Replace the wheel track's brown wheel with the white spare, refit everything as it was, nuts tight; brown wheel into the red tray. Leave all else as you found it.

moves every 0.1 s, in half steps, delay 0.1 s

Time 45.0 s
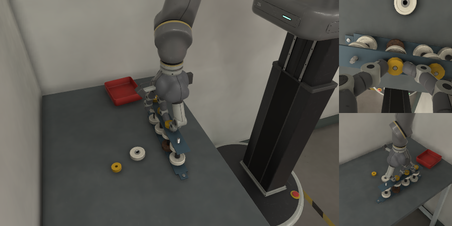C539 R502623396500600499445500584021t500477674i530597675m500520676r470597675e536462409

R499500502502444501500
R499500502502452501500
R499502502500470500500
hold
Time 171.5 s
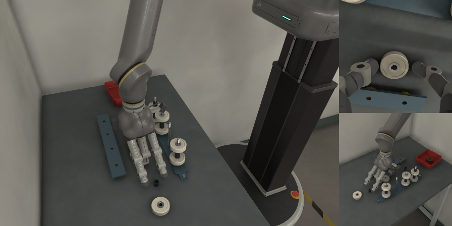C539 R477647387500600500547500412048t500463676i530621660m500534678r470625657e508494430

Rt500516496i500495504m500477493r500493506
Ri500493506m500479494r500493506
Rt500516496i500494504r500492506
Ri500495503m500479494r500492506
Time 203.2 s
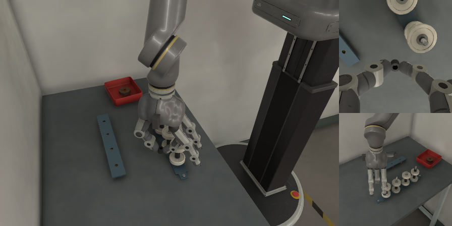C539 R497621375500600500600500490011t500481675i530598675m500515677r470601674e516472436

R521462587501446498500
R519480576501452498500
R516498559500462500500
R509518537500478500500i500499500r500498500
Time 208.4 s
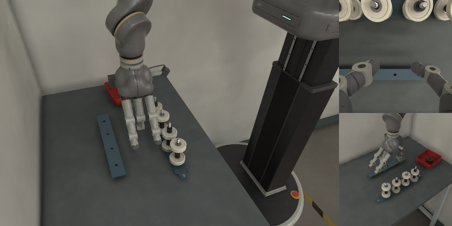C539 R474622397500600500512500401052t500461676i530625657m500536678r470623659e514474441

R446526502500598500500
R446528502502598501500
R448532501502598501500
R448534501499596502500
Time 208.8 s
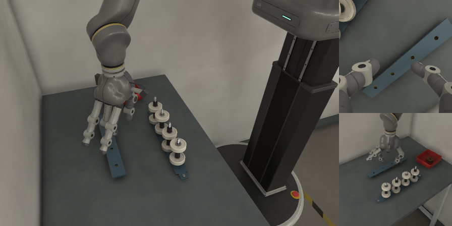C539 R462629397501600501439501420052t500461676i530625657m500536678r470623659e511482434

R452538504499586502500
R462544503499572502500
R477542502501544503500
R490536500501518503500
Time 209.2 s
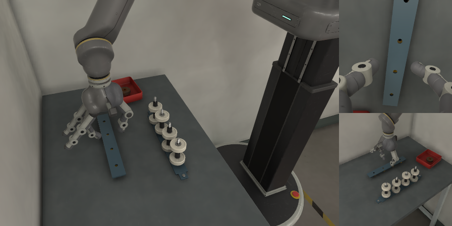C539 R454638398501600500407501463052t500461676i530625657m500536678r470623659e509493428

R497520501
hold
R500498500
hold
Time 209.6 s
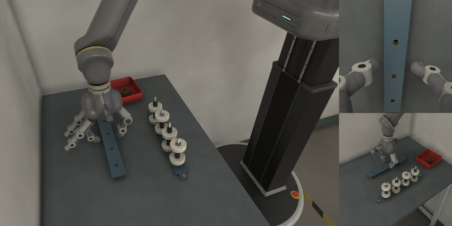C539 R453640398500600500406500465052t500461676i530625657m500536678r470623659e509495428

R500502500
R500512500
R501524498
R501526498
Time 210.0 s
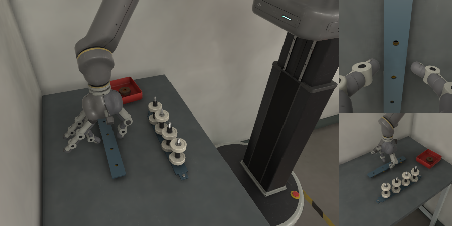C539 R453643398500600500407500465052t500461676i530625657m500536678r470623659e508497428

R500522500
R500512500
hold
hold
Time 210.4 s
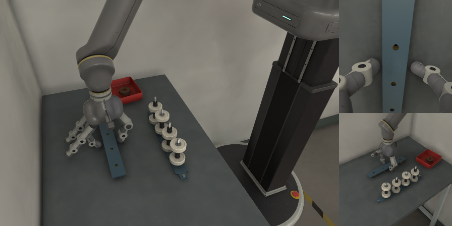C539 R453646398500600500407500464052t500461676i530625657m500536678r470623659e508500427

hold
Rt500505500m500496501r500502498
Rt500512500m500489501
Rt500512500m500488500
Rt500503499m500496499
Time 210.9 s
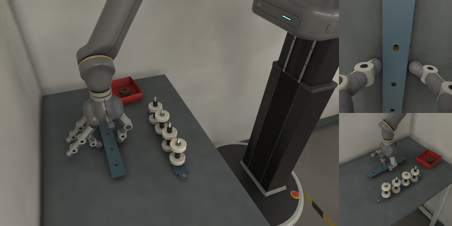C539 R453646398500600500407500464037t500469676i530625657m500529679r470622660e508500427

Rt500509497i500498502m500486495r500500499
Rt500517493i500494505m500473489r500497502
Rt500523491i500491508m500465485r500494505
Ri500492507r500494505
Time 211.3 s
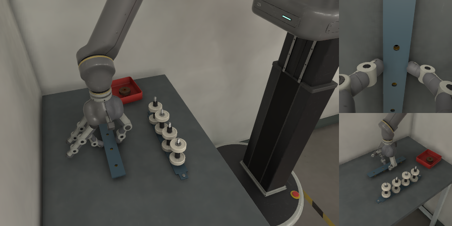C539 R453646398500600500407500464034t500470675i530620661m500527677r470615665e508500427

R500496500t500523492i500492506m500465485r500495503
R500480500i500492506r500496503
R502460501500498500500i500494504r500497502
R504434501500490500500i500498501r500494504
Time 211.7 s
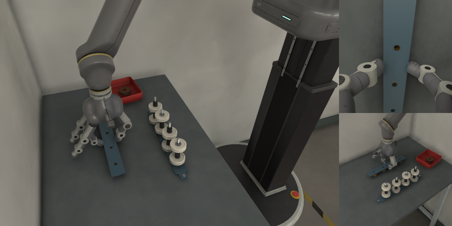C539 R453642398499600500407500464034t500471675i530609670m500527677r470610669e508496428

R511414502500478500500r500497502
R524404504500452500500i500502499r500497502
R539412507501428498500
R548436508501410498500
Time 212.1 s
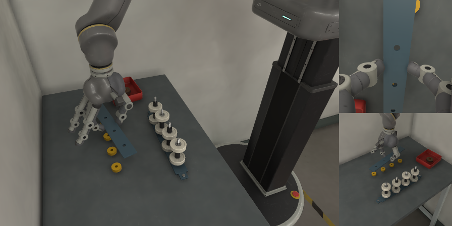C539 R458623399499600500425499434034t500471675i530605672m500527677r470606671e513478433

R550460507501400498500
R552478509501396498500e504472544
R552488509501398498500
R552492509501398498500
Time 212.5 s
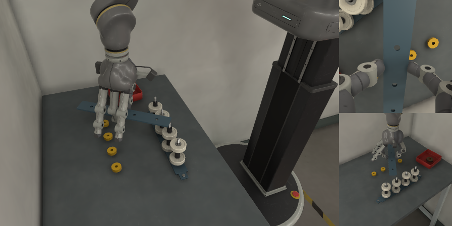C539 R470617400499600500494500400034t500471675i530607671m500528677r470606672e515470442

R553492507501396498500
R552490506501398498500
R553490507500398500500
R552490509500398500500
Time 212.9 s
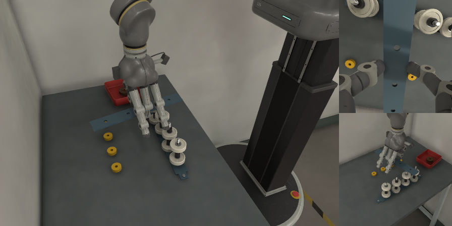C539 R480615402500600500560500420034t500471675i530607671m500528677r470606672e516467447

R552492509501398498500
R553496507501398498500
R552500506500398500500
R546508507500408500500
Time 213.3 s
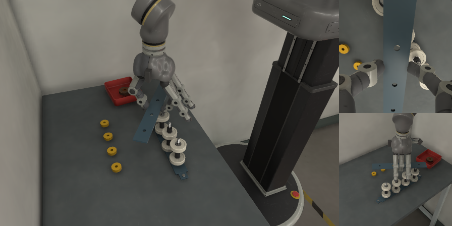C539 R493614403499600500600501497034t500471675i530607671m500528677r470606672e518463454

R539520507501424498500
R525530502499454497500
R510532500498482499500
R502520501
